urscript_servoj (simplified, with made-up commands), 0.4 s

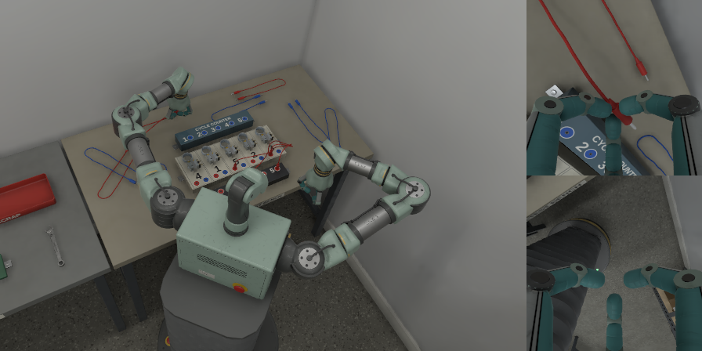R joints 110 42 -100 128 -108 101 -31, 383 -168 186, 0 0 -100, -13 -99 0, 24, tips 0 -20 132, 17 10 132, -17 10 132. L joints 88 53 -91 73 -135 103 35, 587 469 98, 11 19 -98, 67 71 21, 9, tips 0 15 132, 9 -6 131, -10 -7 131. Torso joints 380. Base. Camera -560 -156 1540, 57 11 -81, 34 -93 11
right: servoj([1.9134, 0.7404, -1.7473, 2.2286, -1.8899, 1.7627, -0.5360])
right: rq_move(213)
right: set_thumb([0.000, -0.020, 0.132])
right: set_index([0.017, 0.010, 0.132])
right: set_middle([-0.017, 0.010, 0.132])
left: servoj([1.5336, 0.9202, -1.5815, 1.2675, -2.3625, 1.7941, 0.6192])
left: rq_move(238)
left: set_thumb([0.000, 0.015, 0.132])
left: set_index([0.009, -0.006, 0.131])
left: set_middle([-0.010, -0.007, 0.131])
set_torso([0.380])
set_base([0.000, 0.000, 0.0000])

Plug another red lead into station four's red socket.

right: servoj([1.9127, 0.7405, -1.7481, 2.2262, -1.8901, 1.7621, -0.5382])
right: rq_move(212)
right: set_thumb([0.000, -0.020, 0.133])
right: set_index([0.018, 0.010, 0.132])
left: servoj([1.8267, 0.8618, -1.9287, 1.8022, -2.5805, 2.2648, 0.6068])
left: rq_move(255)
left: set_thumb([0.000, 0.010, 0.129])
left: set_index([0.007, -0.001, 0.128])
left: set_middle([-0.009, 0.000, 0.129])
set_base([0.000, 0.000, -0.0004])
